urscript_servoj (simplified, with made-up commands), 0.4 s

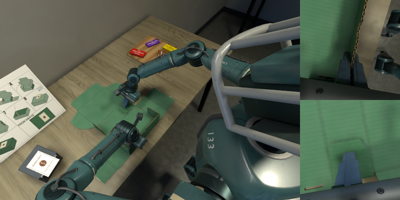R joints 82 15 -117 56 115 -44 -63, 591 -57 24, 13 35 -93, 99 6 16, 0. L joints 87 32 -116 109 79 -50 -9, 388 58 51, 2 -26 -96, -100 -2 -2, 2. Torso joints 430. Base. Camera 116 281 863, 38 -44 -81, -78 -63 -2
right: servoj([1.4342, 0.2538, -2.0372, 0.9829, 2.0051, -0.7633, -1.1007])
right: rq_move(255)
left: servoj([1.5130, 0.5542, -2.0185, 1.9073, 1.3798, -0.8757, -0.1537])
left: rq_move(249)
set_torso([0.430])
set_base([0.000, 0.000, 0.0000])

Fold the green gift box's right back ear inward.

right: servoj([1.4853, 0.1723, -2.0113, 0.8705, 2.0036, -0.9959, -1.4909])
right: rq_move(227)
left: servoj([1.4949, 0.5483, -2.0251, 1.8884, 1.3835, -0.8627, -0.1752])
left: rq_move(255)
set_torso([0.433])
set_base([0.000, 0.000, -0.0002])
